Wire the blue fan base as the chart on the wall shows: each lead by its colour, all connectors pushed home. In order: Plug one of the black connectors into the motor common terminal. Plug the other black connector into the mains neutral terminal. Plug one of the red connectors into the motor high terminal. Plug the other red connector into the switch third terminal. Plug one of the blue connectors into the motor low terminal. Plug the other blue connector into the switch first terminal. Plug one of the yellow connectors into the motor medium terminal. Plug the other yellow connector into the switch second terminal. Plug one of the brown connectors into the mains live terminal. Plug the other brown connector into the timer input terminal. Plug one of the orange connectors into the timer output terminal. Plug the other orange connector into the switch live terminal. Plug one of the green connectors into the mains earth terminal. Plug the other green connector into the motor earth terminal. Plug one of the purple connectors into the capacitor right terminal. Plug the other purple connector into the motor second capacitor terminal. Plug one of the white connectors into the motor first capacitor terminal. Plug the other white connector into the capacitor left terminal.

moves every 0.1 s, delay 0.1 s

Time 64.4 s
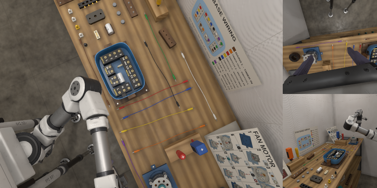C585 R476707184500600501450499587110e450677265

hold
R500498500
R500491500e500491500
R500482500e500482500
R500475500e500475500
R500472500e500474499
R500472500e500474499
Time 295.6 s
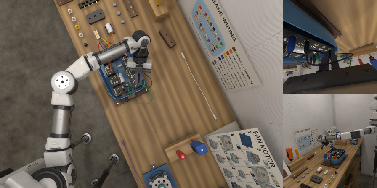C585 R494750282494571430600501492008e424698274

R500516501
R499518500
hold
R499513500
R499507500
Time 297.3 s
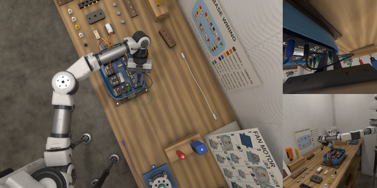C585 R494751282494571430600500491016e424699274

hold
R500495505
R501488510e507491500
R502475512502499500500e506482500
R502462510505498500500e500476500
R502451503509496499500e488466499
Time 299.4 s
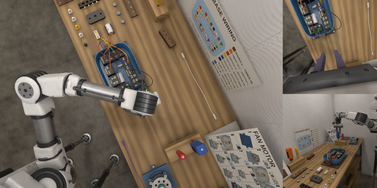C585 R499712255496599510593500535029e414661267

R482536459516490508500e527499501
R483536459516491508500e537493497
R483536459515491509500e546483490
R483536459515490509500e556479483
R482536459515490510500e566486480
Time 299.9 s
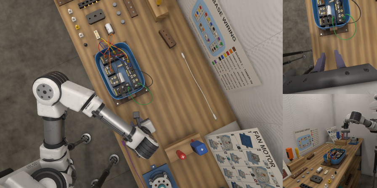C585 R490730235479591536587500550029e429658266

R482536459515490510500e572499479
R481536459514490511500e575512477
R481536459513491511500e575522474
R481537460512492510500e570531472
R482537462510493509500e561537473
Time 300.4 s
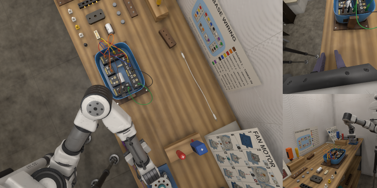C585 R480749213455572553577500564029e471662251

R484536470507494506500e545535478
R486532479504496504500
R490526490
R494518498
R498509501
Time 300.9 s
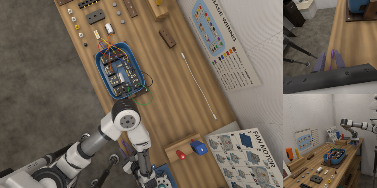C585 R475763204448565555573500569029e486675244

hold
R501500500
hold
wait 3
R500505505
R499509509501500500500
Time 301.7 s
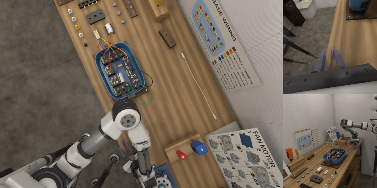C585 R475765205448565555573500569029e486677245

R498511509501500501500
R498509505501500501500
R499508502
R499507501
R499504501
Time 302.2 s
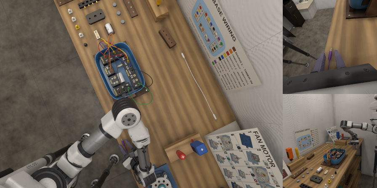C585 R474769207447564556573500569029e486680246

R499502501
R499502501500500500470
hold
hold
hold
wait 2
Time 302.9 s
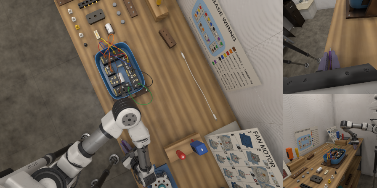C585 R474769208447564556573500569008e486680245

hold
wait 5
R501494502
R502484503e494484502
R505470506498498498500e484470506
R506459507496496496500
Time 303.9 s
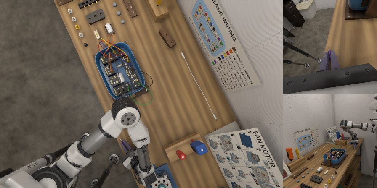C585 R474767208447564556573500569008e485678246

R508450510493493493500
R508446511491491490500e443465527
R511446516490490488500e434476531
R514449521490489488500
R521457530490488487500
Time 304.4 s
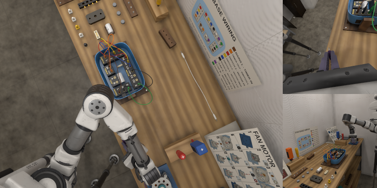C585 R478743213452577541564499577008e462660257

R526467536490488487500
R530481542491488486500e454504514
R533491546492489485500e462510513
R534497547493489485500e470514512
R534499547493489485500e476517511
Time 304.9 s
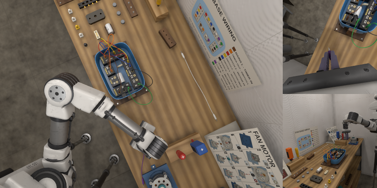C585 R491729231465592519547500588008e436659265

R534501546494488484500e480518509
R534501547494488483500e483519508
R533500547495488483500e485520508
R530499548496489484500e487519507
R517498549496489484500e477517506
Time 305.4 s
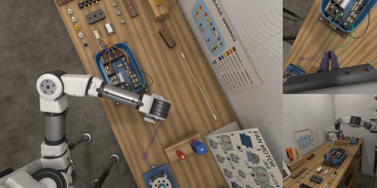C585 R507729254489599503529500596008e426668270

R501495550497488483500e463516504
R478491541498488482500e442515500
R460489530498488483500e426514493
R449488520499489483500e418515485
R446488517499489483500e420520478
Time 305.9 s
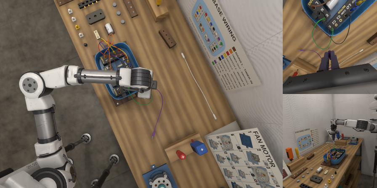C585 R504726274518598499509500600008e404676270

R446489515500489483500e423525471
R446492515500488484500e427529465
R447501515501488484500e432535459
R450512514501489484500e439543455
R462531511502489485500
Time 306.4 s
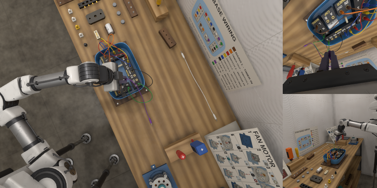C585 R477722282546589506489499599008e366688255

R476544507502490486500
R490547502502493490500e479545470
R496541500502495494500
R500530500
R500521500500499499500
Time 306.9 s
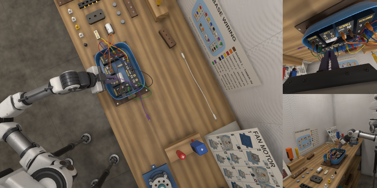C585 R466740285562577516475500597008e350712238

R500510500
hold
R500500500
hold
hold
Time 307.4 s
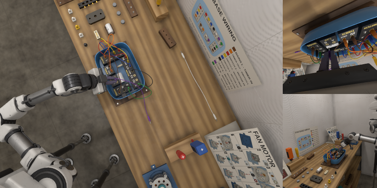C585 R466745284563576517474500597008e350715236

hold
hold
hold
hold
hold
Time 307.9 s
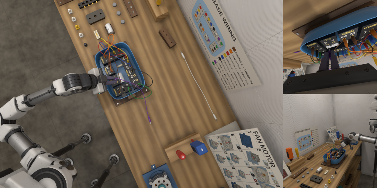C585 R466746285562576517474500597008e350715236

hold
R500504498501500502500
R501507496
R501509496501500502500
R501508499
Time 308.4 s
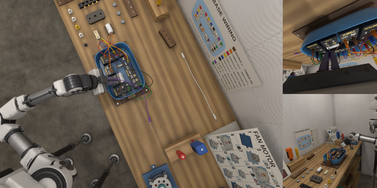C585 R466747284561577517474499597008e350715236

R500508500
R500508500
hold
R499503500
hold
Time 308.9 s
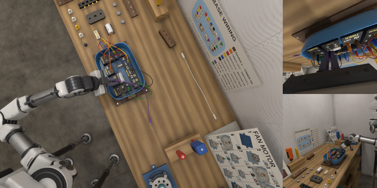C585 R467750283561577518474498597008e350717236

hold
hold
R500508500
R500514500500500500500e500504498
R499516500
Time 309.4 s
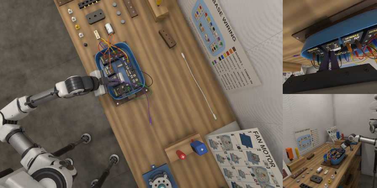C585 R467751283561577518474498597008e350718235

R500517500
R500515500
R500514500
R500508500
R500501500
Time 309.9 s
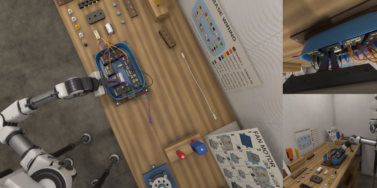C585 R467752283564575519474497596008e349720233

R500500500
hold
hold
R500500500500500501510
R500500500500500500509
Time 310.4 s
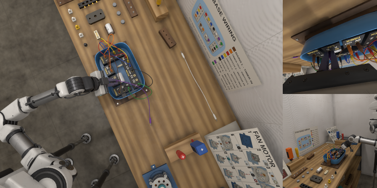C585 R467752283562577518474498597008e350718235

hold
hold
hold
hold
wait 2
R495495499
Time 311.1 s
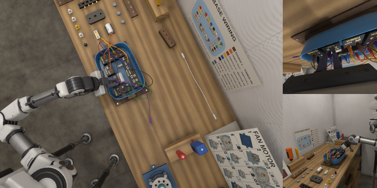C585 R467752283562577518474498597017e350718235

R491488498500500501500
R489478495499498503500
R492471492498496506500e497469506
R497466491496493510500e504457517
R503464491495491513513e514445527
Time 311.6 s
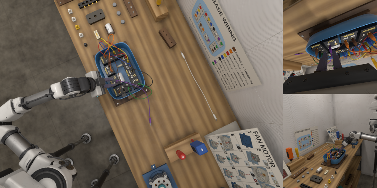C585 R463743281556580519470498595017e348712235

R507464490494490515500
R510465490493489516500
R512466489492489515500
R514468488492489515500
R518472484491489515500e544452524
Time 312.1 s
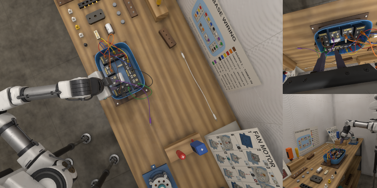C585 R466726276530594517453499588030e360685249

R522477481490489514500e549454521
R526488477490489514500
R527498476490489514500e554482523
R527508476489489514500e554501526
R526513477488489513500
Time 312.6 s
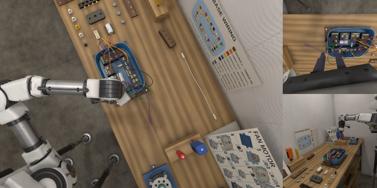C585 R479719265501600503436498576030e389666263

R526516477488489512500
R525517477488489512500
R525518477487489511500
R525518477486489511500e543510509
R525518477486489510500e540512507
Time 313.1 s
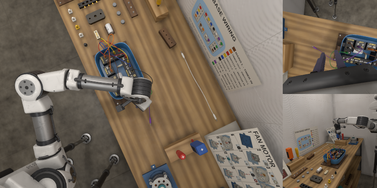C585 R492727254482596479422499563030e413670270

R525517478486489510500
R524519478486489509500
R523520479485489509500
R521523480485489508500
R519526481485489507500e521529503
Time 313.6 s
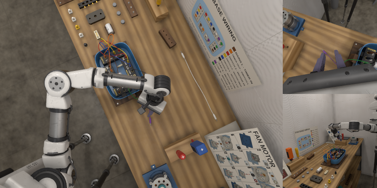C585 R503735244474585455412499548030e427678272

R516530483485488507500e517531502
R513532486484488506500e510536502
R509535490484489505500e504539502
R505536492485490504500
R501536495489492503500
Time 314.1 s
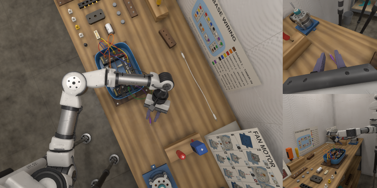C585 R510753237478565427404500529030e435699273

R500534496493495502500
R499527498
R499519498
R500509500
R500503500500500500500
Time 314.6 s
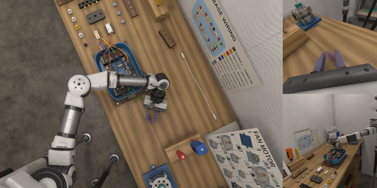C585 R510765236480560422403500525030e435708273

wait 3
R500500500
hold
hold
R500505498e501499500
R499510497
R499513496499500500500
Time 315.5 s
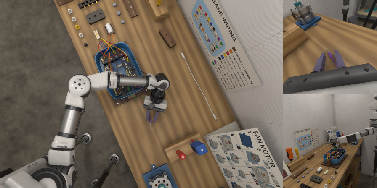C585 R510766235480559422403500525030e435708273

R499511496
R499508497
R499506498
hold
hold
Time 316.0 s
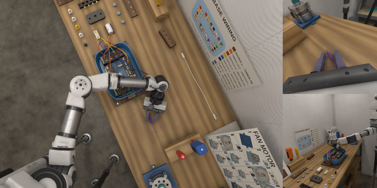C585 R509769234480559421403500525030e435711272

R500504499500500500470
hold
hold
hold
R502504498
hold
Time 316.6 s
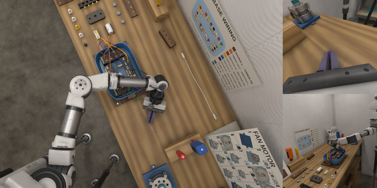C585 R509769234479558421403500525008e436711272

hold
hold
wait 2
R501495499
R500485500501500500500
R500472500504502499500e497478503
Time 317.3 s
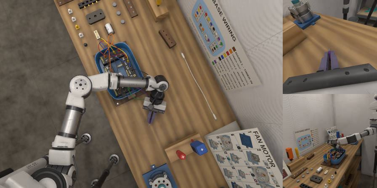C585 R509767234480559422403500525008e435710273

R500464501508504498500e499468503
R500461501513506496500e499459503
R500462501516508495500e499456501
R499462504517509494500
R498461508517509493500
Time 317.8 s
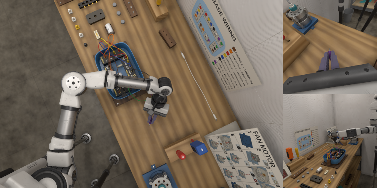C585 R509751234477574436406500534008e434695274

R495465514517508492500
R494468519517508492500
R492473525517508492500e484466495
R491477528516508492500e483468494
R490481531516508491500e477475495
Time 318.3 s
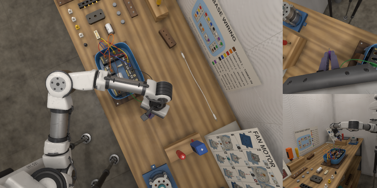C585 R506734245482593467412500548008e427673271

R489485533516509490500e474481495
R489487535516509490500
R488488535516508490500e469497498
R488488535515508489500e467507500
R488488535515508488500e465507498
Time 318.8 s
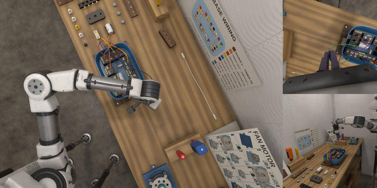C585 R500728260494600493420500559008e416667270

R488488535515508488500
R488489535515508488500
R488493535514508488500
R488499535513508487500
R489510532513508486500e459522492
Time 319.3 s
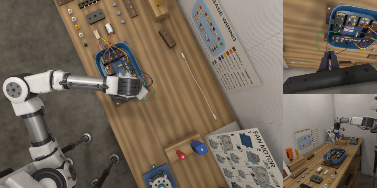C585 R494723277516597517429499570008e398671267

R491521527513508486500e460527491
R494531518513508486500e463534491
R497535510511508486500e466538490
R498536504509506488500e472537490
R499535501506504492500e483532493
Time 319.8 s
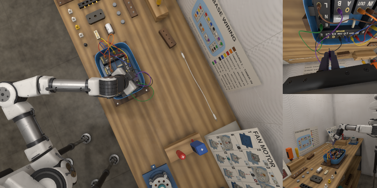C585 R491737287543584532441500580008e376689262

R500528499503502496500e490522496
R500519499
R500510500
R500502500500500500500
hold
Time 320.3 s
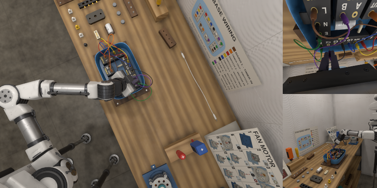C585 R491746287547581534442500581008e374695261

hold
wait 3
R500504500
R500508499
R500509499
R500507500
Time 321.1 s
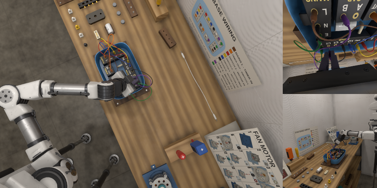C585 R491747287547582533442500581008e374696261

R500507500
R500508500
R500506500
hold
hold
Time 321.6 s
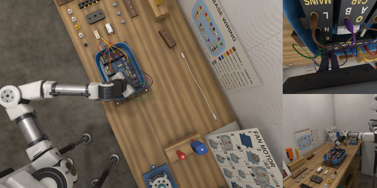C585 R491750286548581534442500582008e374699261

R500509500
R500515501
R500517501500500500500
R500518501
R500515501
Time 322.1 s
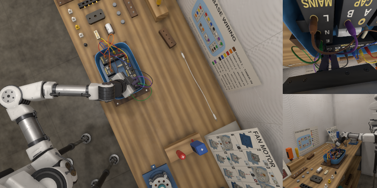C585 R491753286549580535442500582008e373702260

R500514501
R500507501e505494503
R500501501
R500499501
hold
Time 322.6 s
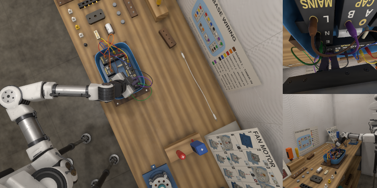C585 R491753286549580534442500582008e373701261

hold
R500500501500500500510
R500501501500500500508
hold
hold
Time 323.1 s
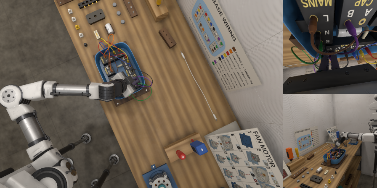C585 R491753287548581533442500582015e374700261

hold
hold
hold
hold
R497494497
R493486495
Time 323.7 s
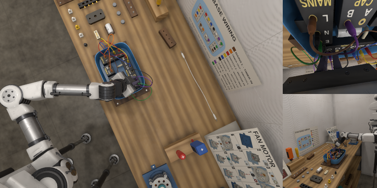C585 R491753287548581534442500582016e374700261

R493474492
R496465490e497478497
R503459490498497502500e507469503
R508457492496493505514e520463509
R513458492493489508500e533460513
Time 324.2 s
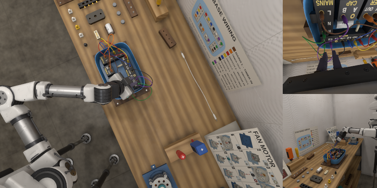C585 R490736282544583534439500579016e375688261

R515457493492486509500e540458513
R516457493491485509500e544459510
R517457493490485509500e544461507
R518458492489485509500e545469506
R519460492489485508500e547483508
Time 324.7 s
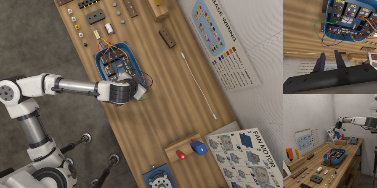C585 R498714279522593528421500561030e396668266

R522464491488485508500e549488507
R526467489488485507500
R533474487488485507500
R537483485488485506500
R540496484487485505500e554495496
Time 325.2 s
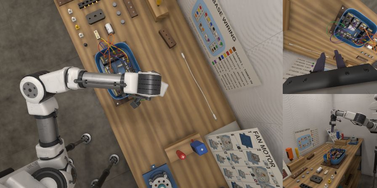C585 R510699274506599514408500540030e417662267

R540506484487485504500
R540514485487485504500
R538519485487485503500
R537525486487485502500
R535527487487484501500e532520498
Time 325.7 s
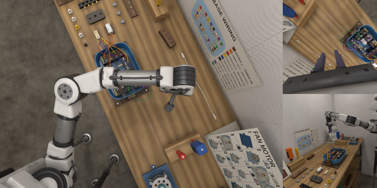C585 R530704266499600491401500515030e442665266

R533529487487484501500e528521498
R533529487487485500500e525521497
R533529487487485499500
R533529488487485498500
R532529487487485497500
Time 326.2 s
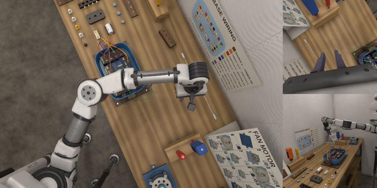C585 R547718260503595469401500488030e457676264

R532529487487485497500
R533529487487484496500
R533529488487484495500
R533529487487484495500e508528498
R532529488488485494500e506527499
